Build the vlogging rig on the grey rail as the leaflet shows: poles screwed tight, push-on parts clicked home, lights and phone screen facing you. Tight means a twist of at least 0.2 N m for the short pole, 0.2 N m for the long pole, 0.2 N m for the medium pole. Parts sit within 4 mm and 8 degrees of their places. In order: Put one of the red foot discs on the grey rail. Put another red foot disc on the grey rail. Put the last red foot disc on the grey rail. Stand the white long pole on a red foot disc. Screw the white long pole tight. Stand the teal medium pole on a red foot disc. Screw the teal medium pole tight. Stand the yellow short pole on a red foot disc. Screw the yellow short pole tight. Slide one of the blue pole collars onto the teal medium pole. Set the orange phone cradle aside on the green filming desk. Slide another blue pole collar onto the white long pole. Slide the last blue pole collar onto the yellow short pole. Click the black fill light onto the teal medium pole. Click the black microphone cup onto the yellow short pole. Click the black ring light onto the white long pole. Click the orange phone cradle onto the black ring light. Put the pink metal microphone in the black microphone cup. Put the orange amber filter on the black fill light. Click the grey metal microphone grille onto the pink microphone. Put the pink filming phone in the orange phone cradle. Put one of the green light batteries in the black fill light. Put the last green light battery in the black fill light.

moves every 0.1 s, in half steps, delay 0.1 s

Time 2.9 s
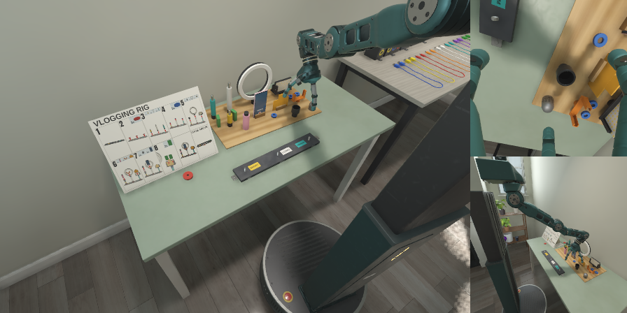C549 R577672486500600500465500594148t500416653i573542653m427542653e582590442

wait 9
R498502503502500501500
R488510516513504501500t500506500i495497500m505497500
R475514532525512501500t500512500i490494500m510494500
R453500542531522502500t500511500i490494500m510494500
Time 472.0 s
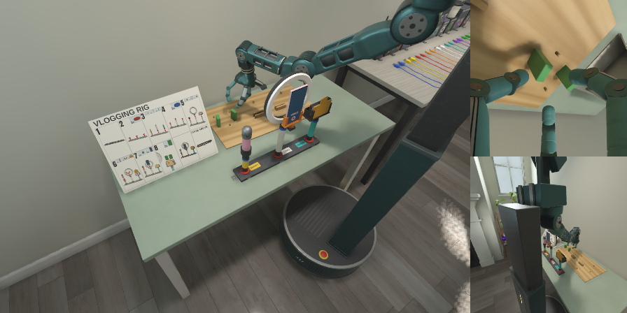C549 R500686493463588471431453445056t500464653i532518653m468518653e566624466

R497548499
R500548500
R500538500
R500526500
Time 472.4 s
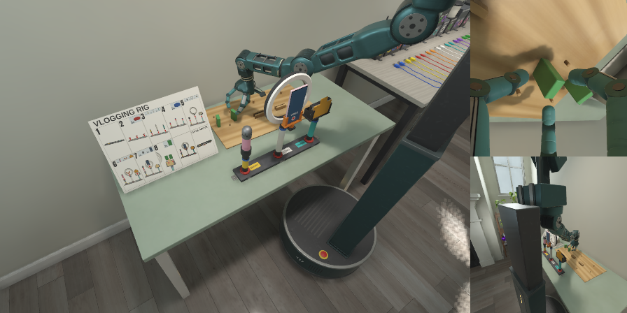C549 R500697493463588471431453445056t500464653i532518653m468518653e564621467

R500512500
hold
hold
R500500500t500504500i497498500m503498500
Rt500510500i492495500m508495500
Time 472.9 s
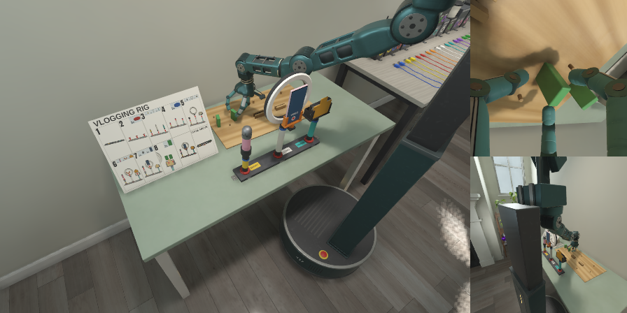C549 R500698493463588471431453445056t500464653i532518653m468518653e563620467

Rt500513500i489494500m511494500
Rt500504499i496498499m504498499
Rt500512496i485491494m515491494
Rt500519491i475485486m525486486
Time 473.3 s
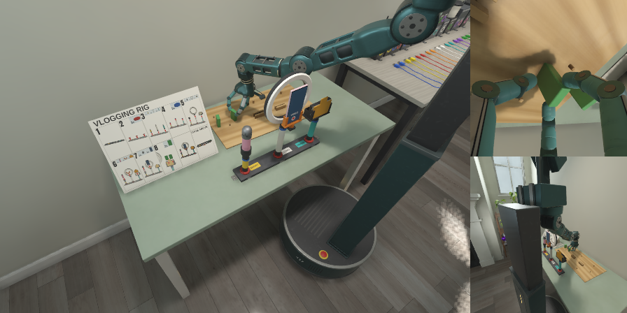C549 R500699493463588471431453445037t500475653i524514653m476514653e563620467

Rt500525487i468481479m532481479
Rt500517491
Rt500506496i469482480m531482480
Rt500498502i471483482m529483482
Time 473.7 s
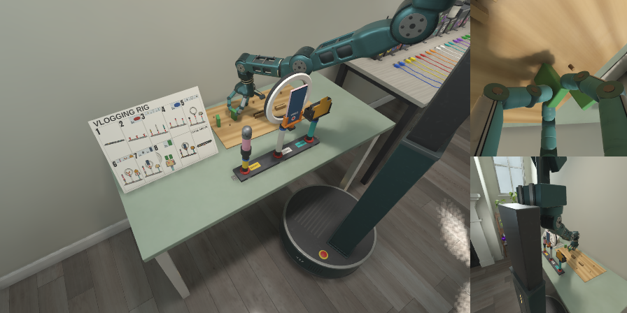C549 R500699493463588471431453445018t500498641i522513651m478513651e563620467

R500496500t500492505i477487488m523487488
R500484500t500492505i479488489m521488489
R504472502
R515466514496500498500t500500499i477487487m523487487
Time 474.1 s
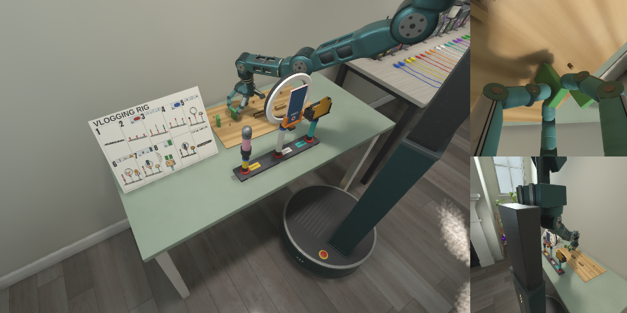C549 R500697493463588471431453445023t500492645i522513652m478513651e564621467

R527464530493500497500t500504497i474485484m526485485
R546462546491498497500t500506497i472484483m528484484
R565466557489498495500t500505497i470483481m530483481
R577470564489500495500m530482481
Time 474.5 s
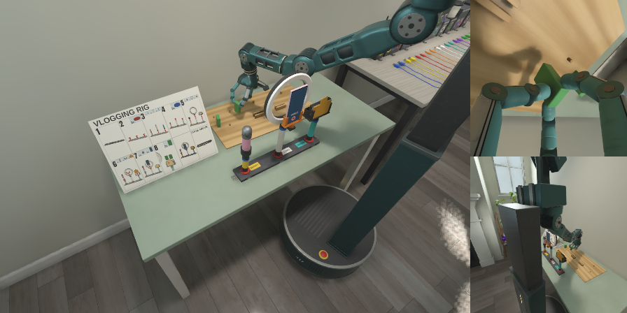C549 R506689499465588467430452446021t500494643i522513652m478513651e567623470

R582472563489500495500t500501500i471483482m529483482
R583474562491500497500t500498502i473484484m527484484
R582476560493500497500t500497502i473485484
R585476558493500497500t500497502i475485486m525486486
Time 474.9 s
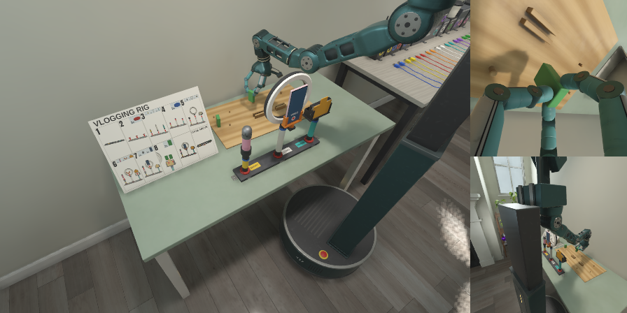C549 R523683513467586461429450450020t500497643i522513652m478513651e576623479

R587476557493500497500t500497501i477486487m523487487
R587474557493500497500m523487488
R588474554493500497500t500498501
R588474551t500502499i474485485m526485485
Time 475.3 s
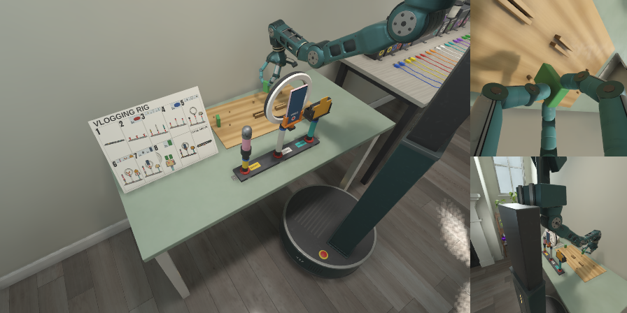C549 R543677525468584456428449453022t500493644i522513652m478513651e585622487

R589474548497502499500t500504497i471483482m529483482
R590472547497502499500
R592470546497502499500t500502499i472484483m528484483
R593470543t500500501
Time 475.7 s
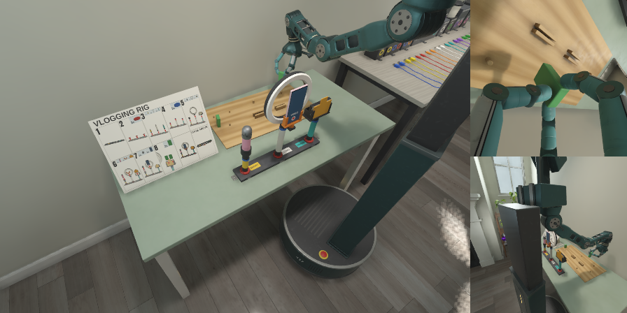C549 R562672536468583454427448455020t500496642i522513652m478513651e594620495

R593470541500502500500t500500501i471483482m529483482
R592468539501502502500
R594468538503502501500t500499500i473484484m527484484
R594468535503504501500t500497502i475486486m525486486
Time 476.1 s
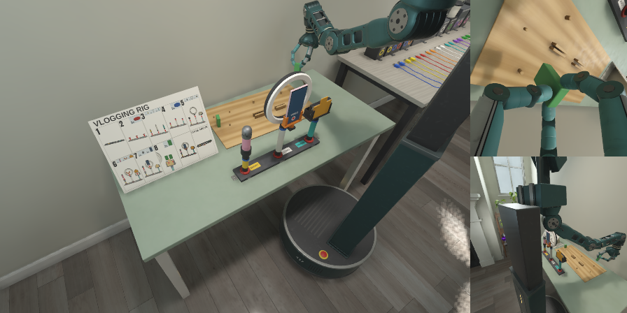C549 R583665546467583454427447457020t500496643i522513652m478513651e605616501

R595466532504504502500t500496502i476486487m524486487
R595466530506502501500i477486487m523486487
R597466528506502501500t500499500
R597466526506504501500t500502499i475485485m525485485
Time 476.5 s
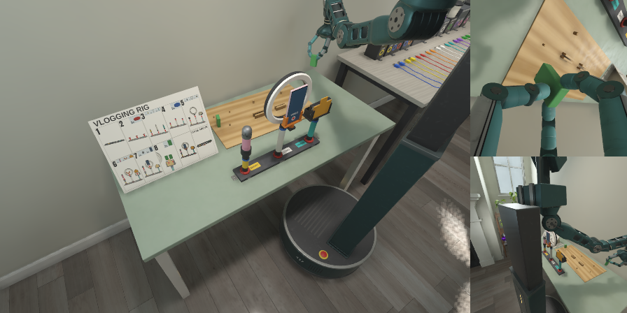C549 R604657553465584458427447457022t500492645i522513652m478513651e616612505

R596464524507504500500t500504498i472484483m528484483
R595464522508504502500t500504498i471483482m529483482
R597464521510504500500m529484483
R597464518510504500500t500499500i473484484m527484484
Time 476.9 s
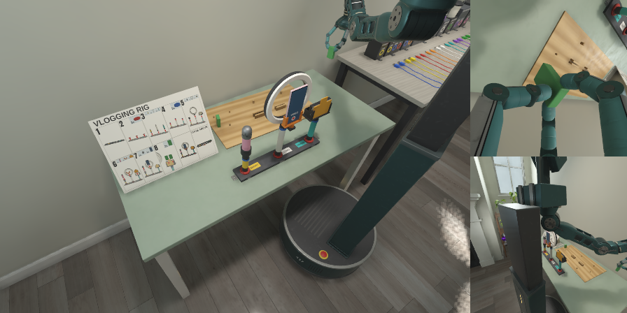C549 R625650559463585463426449456020t500495643i522513652m478513651e628606508

R596464517510502500500t500497502i475486486m525486486
R595462515510502500500t500496502i476486487m524486487
R588466512512504499500
R570472510510504500500t500499500
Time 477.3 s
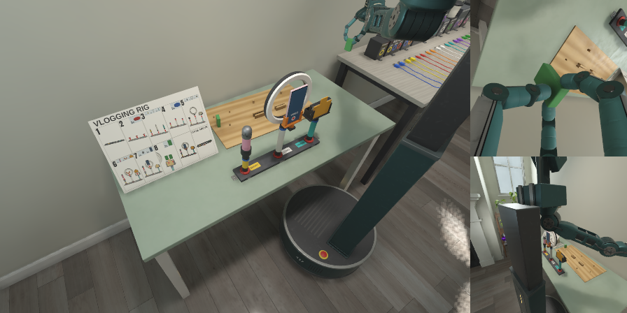C549 R647642563461587470425451454022t500494644i522513652m478513651e641598510

R548480506507502500500t500502499i474485485m526485485
R525490505t500504498i472484483m528484483
Rt500504498i471483482m529483482
R500498500t500502499
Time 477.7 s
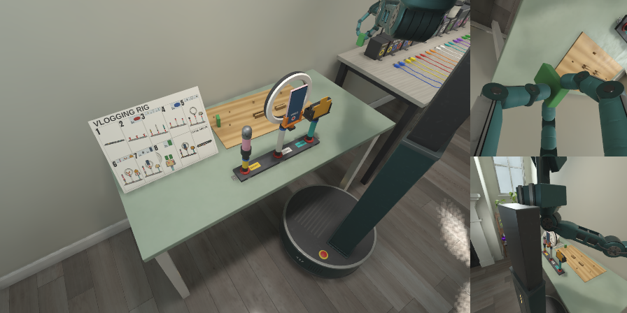C549 R658638565461589476425454453021t500495643i522513652m478513651e648593509

Rt500499500i473484484m527484484
Rt500497502i475485486m525485486
Rt500496502i477486487m523486487 B499500501
Ri476486487m524486487 B493500505
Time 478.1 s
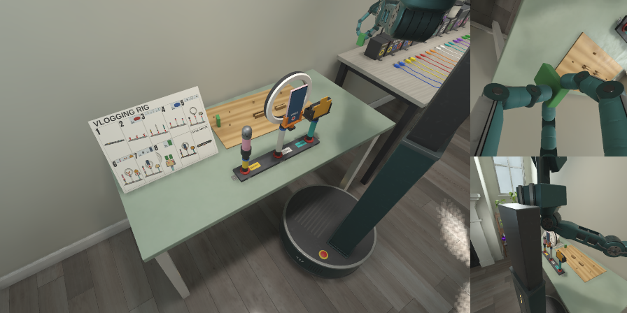C549 R658638565461589476425454453021t500494644i522513652m478513651e647594509

Rt500499500i475486486 B483500512
Rt500502499i473485485m527485485 B471500518
Rt500504497i471483482m529483482 B459500522
R506496494t500505497i470483481m530483481 B450499529
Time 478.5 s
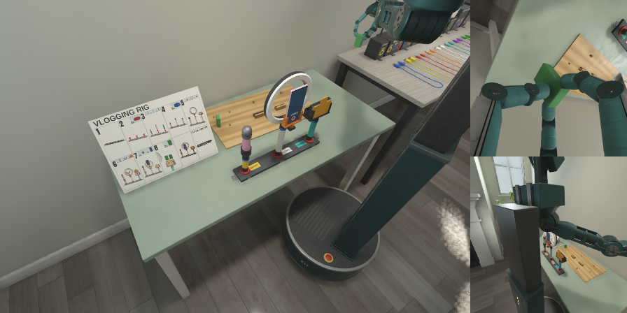C549 R655638562463589474427454449022t500493644i522513652m478513651e648594505

Rt500502499i471483482m529483482 B443499536
B439499540
Rt500499501i472484483m528484483 B437499543
Rt500498501i473484484m527484484 B438499544
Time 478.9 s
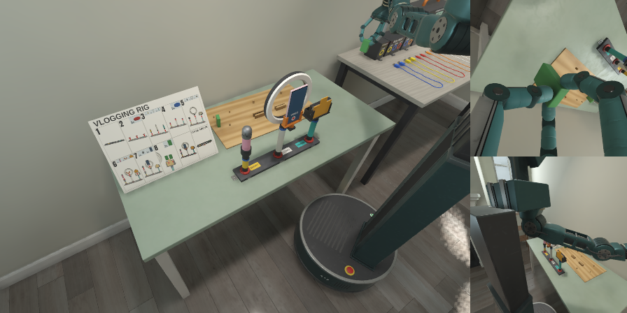C549 R658638547466589470433454441019t500497642i522513652m478513651e656593490

R499500498t500498502i474485485m526485485 B440499543
Rt500497502i475485486m525485486 B446499540
Rt500498501 B455499535
R497502503i475486486m525486486 B465500527
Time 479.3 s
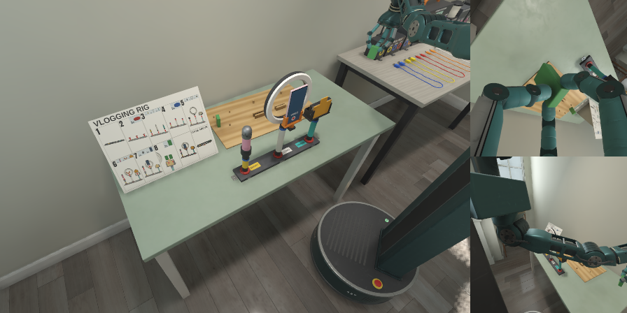C549 R661637531470589466442454433021t500494644i522513652m478513651e667594475

Ri476486487m524486487 B475500519
Rt500501500i475485486m525485486 B488500511
R499500502t500502499i473484484m527484484 B497501509
R497500503 B501501518
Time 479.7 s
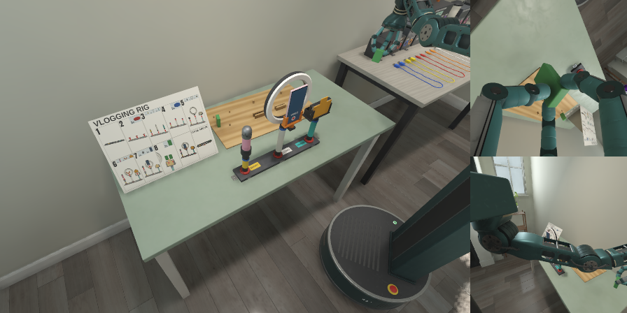C549 R663637525472589464446454430022t500493644i522513652m478513651e672594469

B501501534
R496500499t500499500i474485485m526485485 B501501549
R497498496t500498501i475486486m525486486 B501501559
B502501566
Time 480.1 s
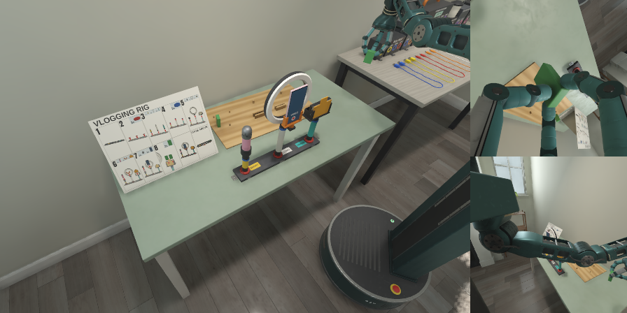C549 R650638522475589461452454425021t500495643i522513652m478513651e664594467

Rt500500501i474485485m526485485 B502501570
Rt500502499i472484484m528484484 B501501570
Ri472484483m528484483 B501501565
Rt500501499i473485484m527485484 B501501557
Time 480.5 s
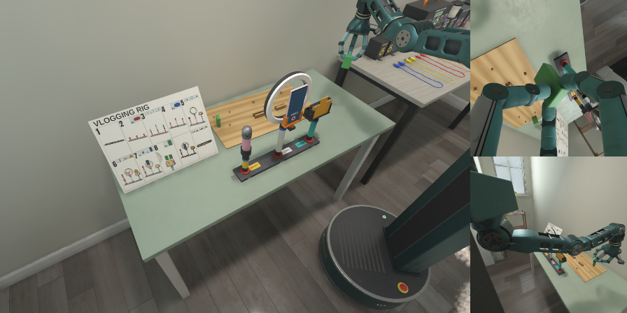C549 R620638510484589457469454417021t500494644i522513652m478513651e645594459

Rt500499501i475485486m525485486 B501501546
Rt500498501i475486486m525486486 B500501532
R502500502t500498501i476486486 B500501515
R504500503i476486487m524486487
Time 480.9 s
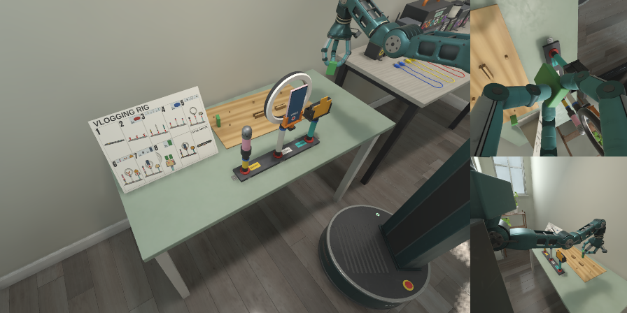C549 R602638498490589455481454413021t500494644i522513652m478513651e634594451

hold
Rt500501499i474485485m526485485
Rt500502499
Ri473485484m527485484
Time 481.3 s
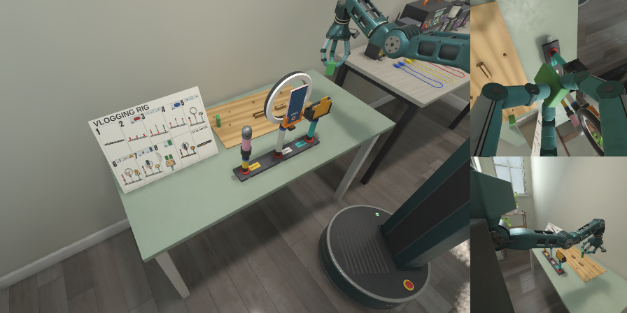C549 R601638498490589455482454413022t500493644i522513652m478513651e634594451

R500500500t500502499i472484483m528484483
Rt500501500i473484484m527484484
Rt500499501i474485485m526485485
Rm525485486
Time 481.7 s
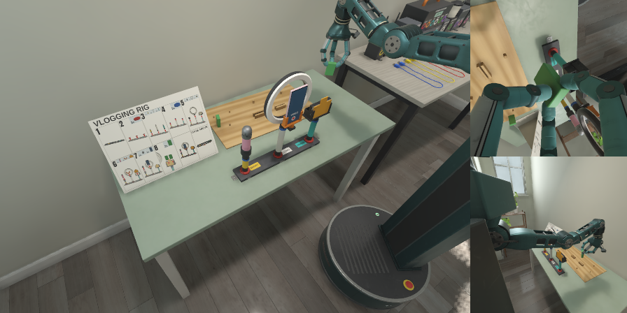C549 R601638498490589455481454413020t500495643i522513652m478513651e634594451

Rt500498501i476486487m524486487 B500500500
R492500490500494500500t500497501i477487488m523487488
R483502476500486500500t500497501i478487488m522487488
R470504457498478500500
